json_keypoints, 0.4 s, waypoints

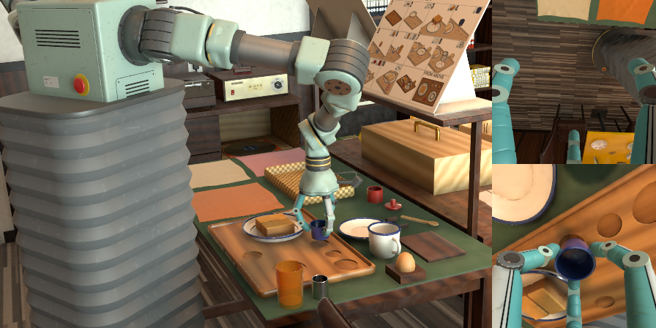R 326 -394 59, 0 0 -100, -100 5 0, 43, tips 0 -29 146, 27 15 146, -26 15 146. L 393 343 483, 0 0 -100, 0 -100 0, 142, tips 0 82 147, 71 -41 147, -71 -41 147. Base. Camera -961 -1205 702, 75 60 -30, 61 -79 -6
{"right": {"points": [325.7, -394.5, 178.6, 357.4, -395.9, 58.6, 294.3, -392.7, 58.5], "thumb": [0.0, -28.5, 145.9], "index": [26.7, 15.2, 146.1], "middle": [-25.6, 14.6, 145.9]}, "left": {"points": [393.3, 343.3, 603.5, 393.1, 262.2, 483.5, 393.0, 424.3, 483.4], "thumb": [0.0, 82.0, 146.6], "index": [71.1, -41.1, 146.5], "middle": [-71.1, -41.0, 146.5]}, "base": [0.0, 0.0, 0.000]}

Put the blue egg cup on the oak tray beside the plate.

{"right": {"points": [327.9, -390.2, 174.0, 352.5, -391.1, 54.1, 303.9, -388.6, 54.0], "thumb": [0.0, -18.7, 142.5], "index": [13.7, 7.9, 141.4], "middle": [-12.6, 7.4, 140.8]}, "left": {"points": [392.9, 343.1, 603.6, 392.8, 262.0, 483.6, 392.8, 424.1, 483.5]}}
